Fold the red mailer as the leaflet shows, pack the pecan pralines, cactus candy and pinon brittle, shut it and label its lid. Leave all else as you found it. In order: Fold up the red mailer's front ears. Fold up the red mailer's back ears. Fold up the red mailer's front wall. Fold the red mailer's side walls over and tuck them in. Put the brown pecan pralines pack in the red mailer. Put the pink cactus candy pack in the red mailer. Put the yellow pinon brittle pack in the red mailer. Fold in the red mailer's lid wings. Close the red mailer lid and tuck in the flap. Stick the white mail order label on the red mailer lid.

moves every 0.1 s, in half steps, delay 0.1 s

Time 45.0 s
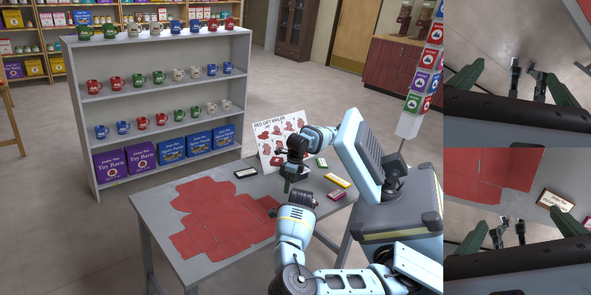C529 R585709541500600500546500589110e649664582 L570713453501600500545499589110e550668378

hold
R500496500e498506500 L500496500e496508503
R500484500e494514501 L500484500e493516507
R500468500e490514499 L500470500e496518513
R502456500e490504497 L500458500500500502500e496508513
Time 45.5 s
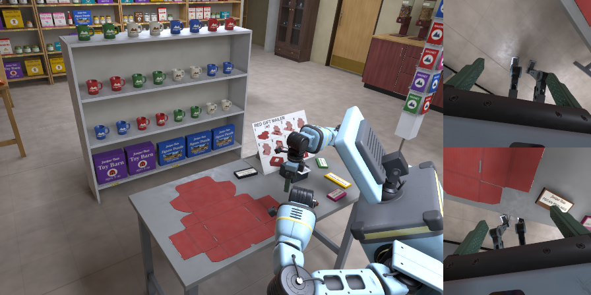C529 R585706541500600500546500589110e648665582 L570710453501600500545499589110e550670379

R500450500e491494495 L500450500e500496514
R500454500e493486493 L500452500e501488510
R500458500500500500500e495480495 L500456500e503482510
R500458500e495478495 L500458500e503480508
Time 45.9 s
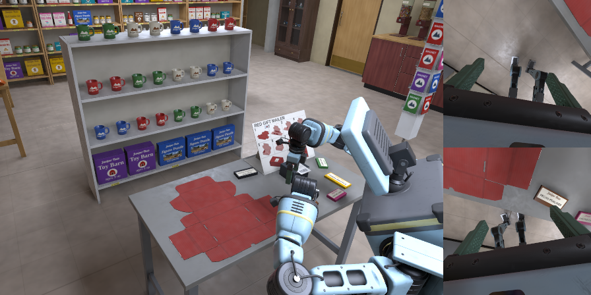C529 R585694541500600500546500589110e646663581 L570698453500600501545499589110e550668382

R500456500e495478493 L500456500e503478508
R500454500e495478493 L500456500e503476508
R500462498e495480493 L500462500e503478506
R500468500e497482494 L500468500e503482506
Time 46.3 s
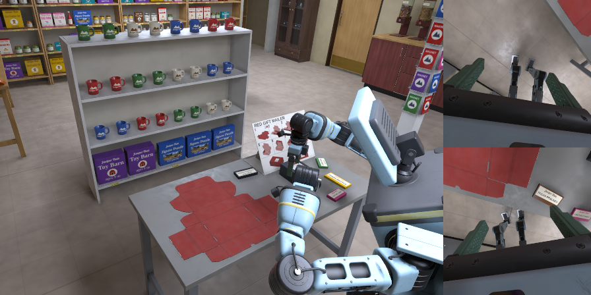C529 R585685541500600500546500589110e645659580 L570690453500600501545499589110e550664384

R500472500e497486494 L500472500e503486506
R500474500e495492493 L500472500e503490508
R500482500e495496491 L498478500e505496507
Re499498494 L498494500500500498500e505502505
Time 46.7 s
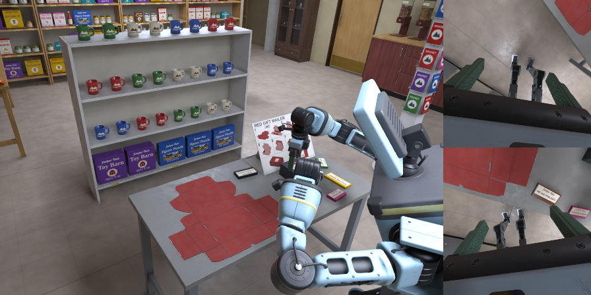C529 R585679541500600500546500589110e644656578 L570683453500600501545499589110e551661385

R498502500 L500502500e502506502
Le500504502
hold
hold
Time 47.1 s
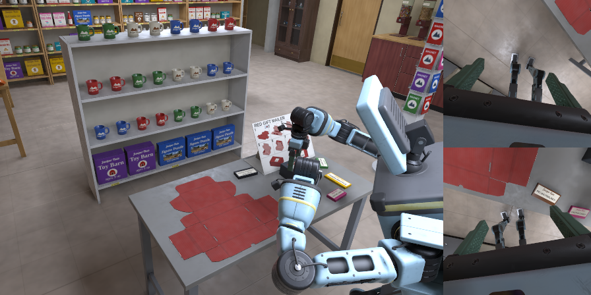C529 R585679541500600500546500589110e644656578 L570683453501600500545499589110e551662385

hold
B504502503
B512506507
R496500501500500498500 B520510513
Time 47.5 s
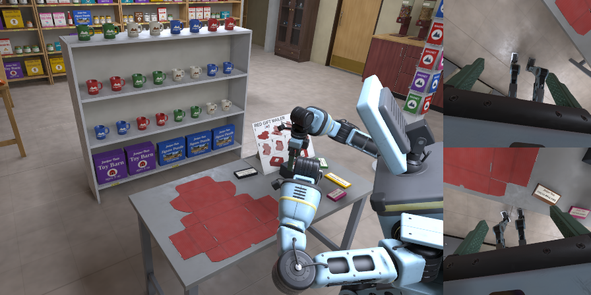C529 R583678540499600500545500589110e640656577 L568683452501600500544499590110e550662384

B528514518
B535518522
R498500498 B541521526
B547524530
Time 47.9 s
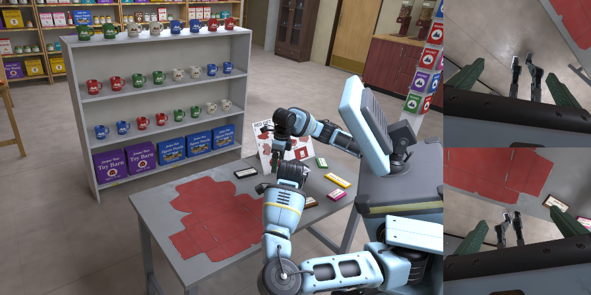C529 R563679535500600500540500592110e623656575 L553683446501600501539499592110e541662379

B552527534
B555529536
B557531537
B559532538
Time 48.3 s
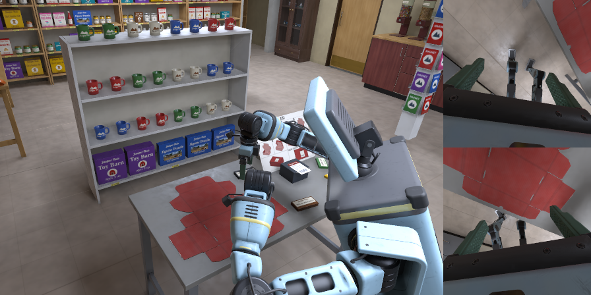C529 R527679521501600500530500595110e584656568 L527683432501600501529499596110e523662364

B559532538
B559531538
B558530537
B554529535
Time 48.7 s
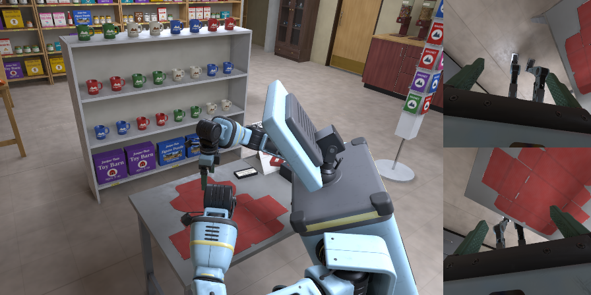C529 R485679498501600500517500599110e530656551 L497683410501600501516499599110e500662340

B550527533
B546524530
B540520526
B533517522
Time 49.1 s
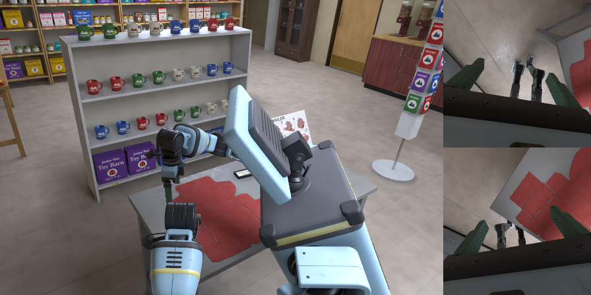C529 R460679481501600500509500600110e504656539 L479683394501600501508499600110e489662327

B526513517
B518509512
B511505507
B504502501
